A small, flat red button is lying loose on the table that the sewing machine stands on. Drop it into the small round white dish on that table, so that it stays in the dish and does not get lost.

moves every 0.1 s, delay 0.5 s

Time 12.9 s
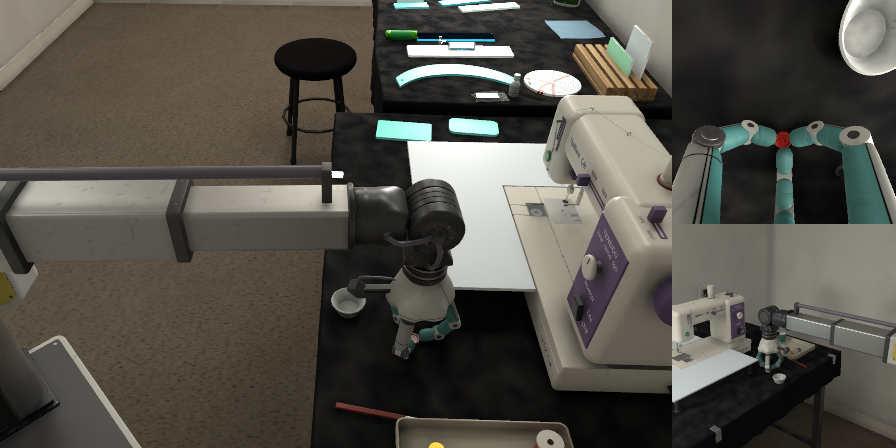C541 R528667375500600500549500587017t500482632i514508632m487508632e503606376

R497495501500500482500
R495491501500500481500
R495489501500500481500
R495487502500500481500
R493484504501499481500
R491482505501499481500
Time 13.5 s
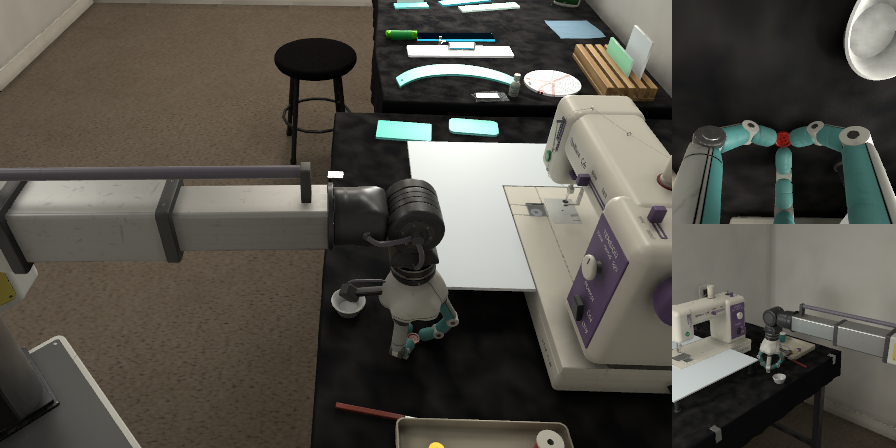C541 R528667375516599500548492587016t500482632i513508632m487507632e491606376

R487480506500499482500
R482478510500499482500
R475478514500498483500
R466484520501496488500
R461493524500495496500
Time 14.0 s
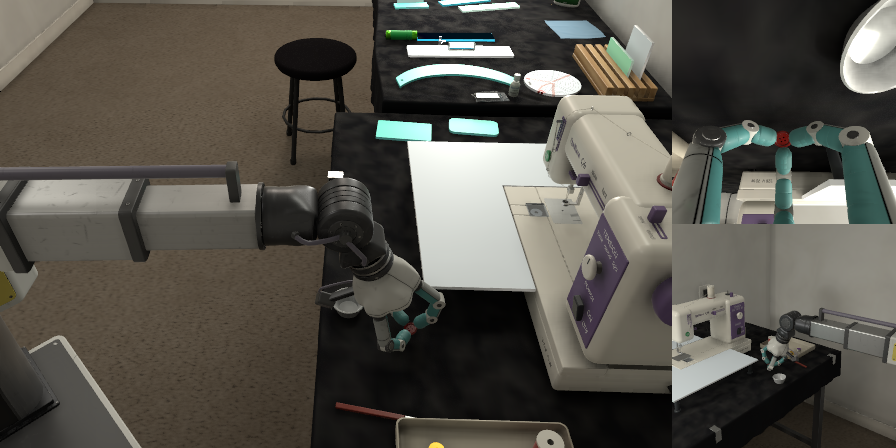C541 R527661377545589501543477587016t500482632i513507632m487507632e474606376

R464507523500496505500
R472517517499497512500
R485519510499498514500
R494514504499499512500
R499508501499500507500
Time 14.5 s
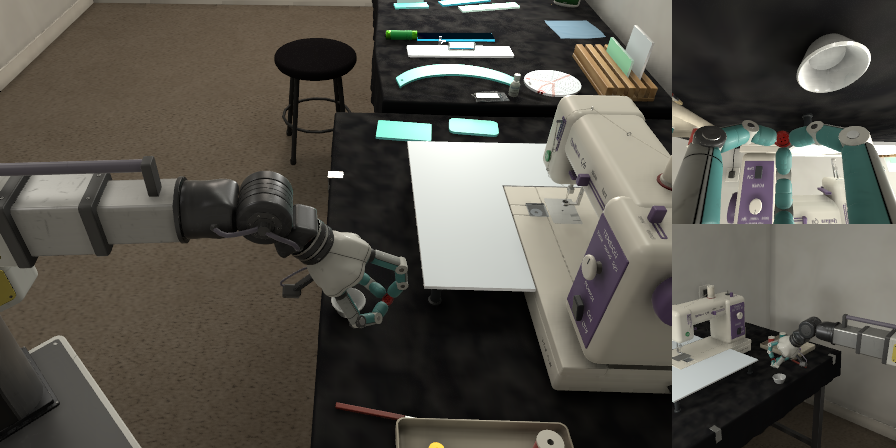C541 R514650384569572505530465589016t500482632i513507632m487507632e445606381

R500503500500500503500
hold
hold
Ri498499499m503499498
Rt500501500i499500500m501500500
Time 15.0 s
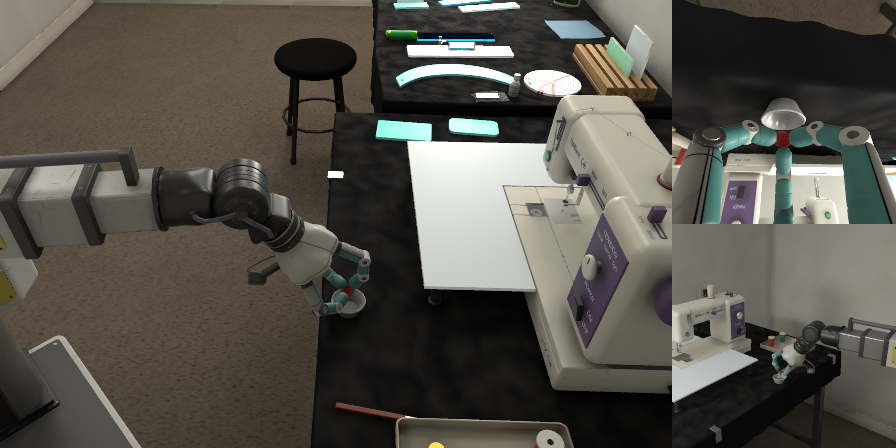C541 R504657390555583506533472590016t500482632i513507632m487507632e445606385

Rt500499500i501500500m499500500
Rm499500500
Rt500498500i501501500
Rt500496500i504503500m495503500
Rt500495500i506504500m494504500
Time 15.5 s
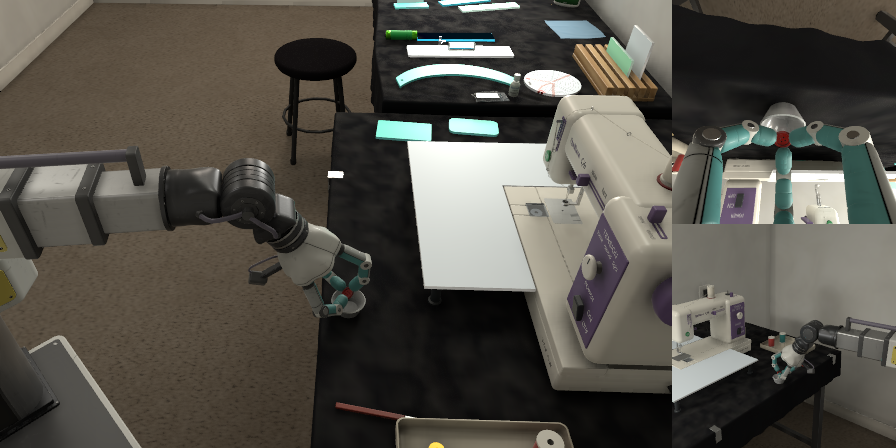C541 R504657390554584506533473590016t500482632i513507632m487507632e446606385

Rt500497500
Ri503502501
hold
R499498500500500499500t500499500i501501500m499501500
R497493500500500494500t500496500i504502500m496502500
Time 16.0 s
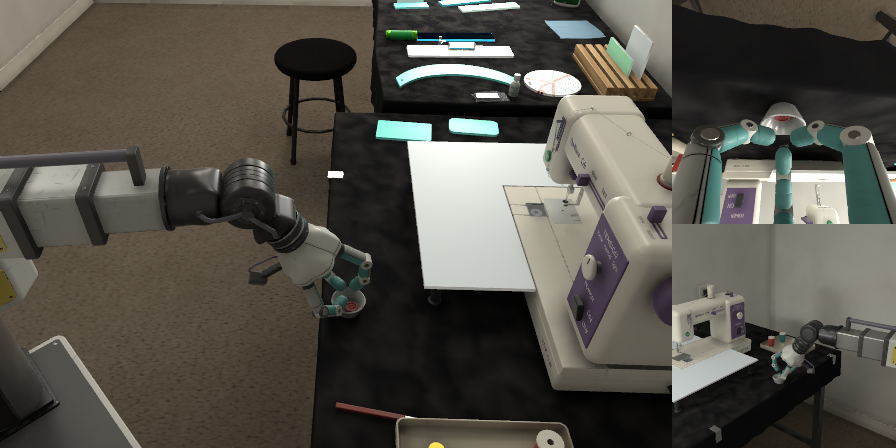C541 R504657390554584506533473590020t500480632i515508632m485508632e446606385

R492486499501500489500t500492500i507504500m493504500
R478480498501500485500
R466478497501500485500
R462483497501500489500
R469490497501500493500
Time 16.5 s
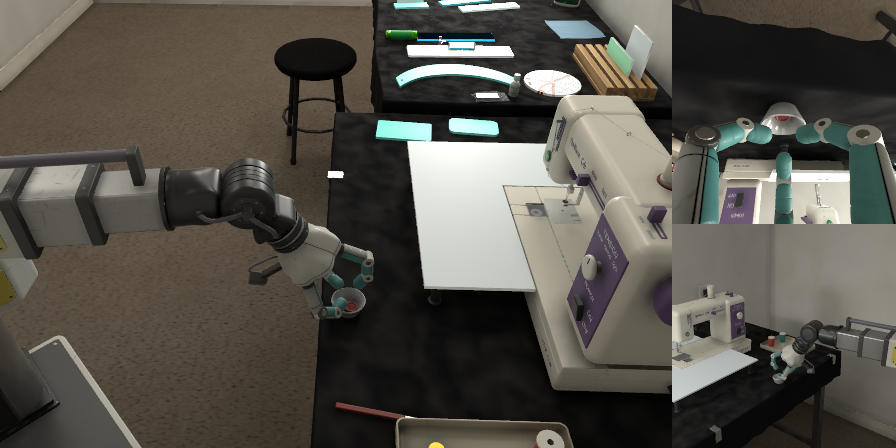C541 R504657390555584506533472590030t500477632i520512633m480511632e445606385

R482497498
hold
R500500500
hold
hold
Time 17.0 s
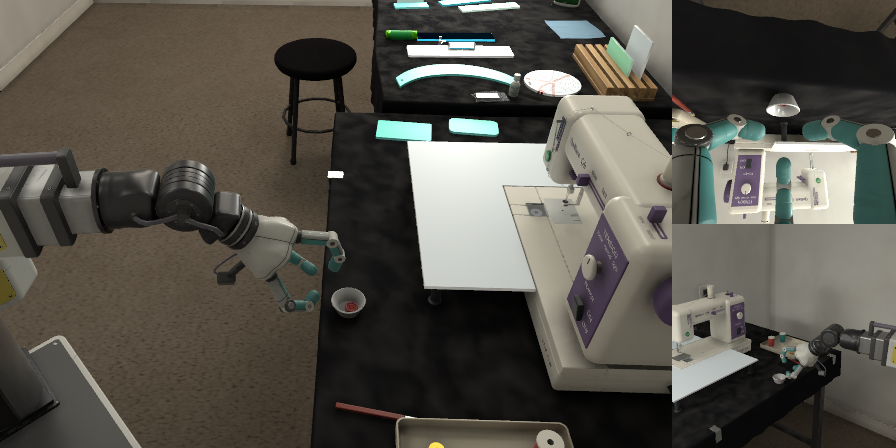C541 R492648389571570507526465590046t500469632i527515633m473515632e424605383

hold
hold
hold
hold
hold
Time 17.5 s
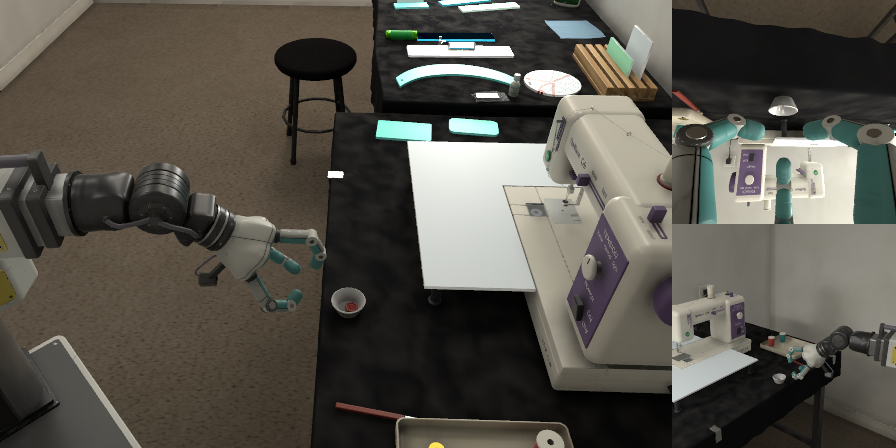C541 R488647389573568507525463590046t500469632i527516633m473515632e418606382

hold
hold
hold
hold
hold
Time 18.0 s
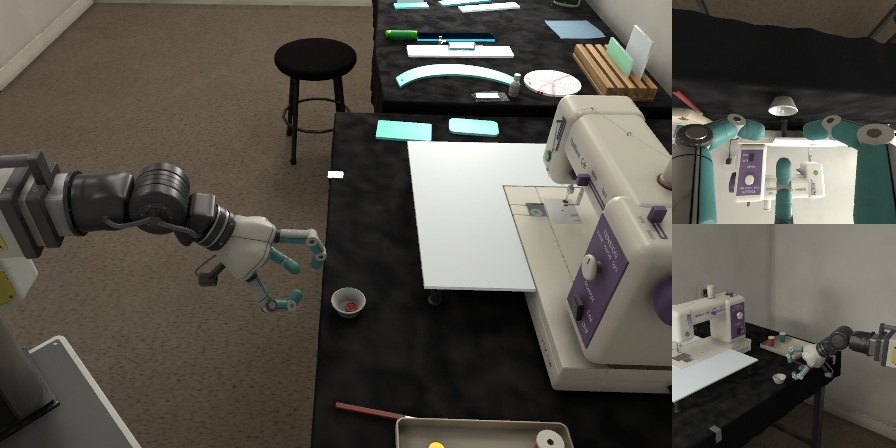C541 R488647389573568507525463590046t500469632i527516633m473515632e418606382

done
